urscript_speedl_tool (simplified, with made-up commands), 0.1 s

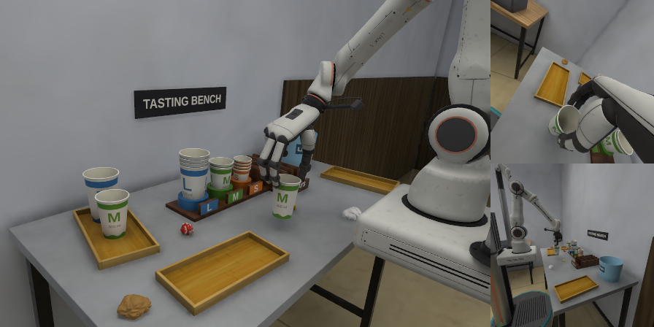R 134 309 843, 0 100 0, -85 0 -53, 73, tips 21 17 177, 34 110 178, 9 112 178, -14 58 87, -30 57 79. Base. Camera 1271, 2 31 95, 100 -7 0

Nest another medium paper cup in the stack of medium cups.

speedl(in_tool([-0.199, 0.050, -0.122, 0.00, 0.01, 0.52]), a=5)
rq_move(148)
set_thumb([0.000, 0.000, 0.000])
set_index([0.000, 0.000, 0.000])
set_middle([0.000, 0.000, 0.000])
set_ring([0.000, 0.000, 0.000])
set_little([0.000, 0.000, 0.000])
set_base([0.000, 0.000, 0.00])
